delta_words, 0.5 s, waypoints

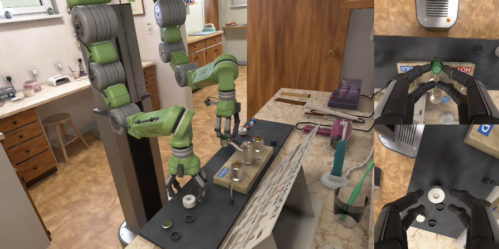R -51 525 598, 0 100 0, 98 0 -21, 50, tips 19 -33 147, 18 33 146, -18 33 147, -18 -33 146. L 109 453 820, 0 100 1, 57 -1 82, 19, tips 18 18 147, 18 -17 147, -18 -8 143, -18 8 143. Base. Camera 593, -4 43 90, 99 10 0

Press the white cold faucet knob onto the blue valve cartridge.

R right 0 tipaway 0 close 1i500501500m500500500r500500500 L left 23 up 20 near 3 open 32t501516500i500484500m500476503r500524503 B500500500
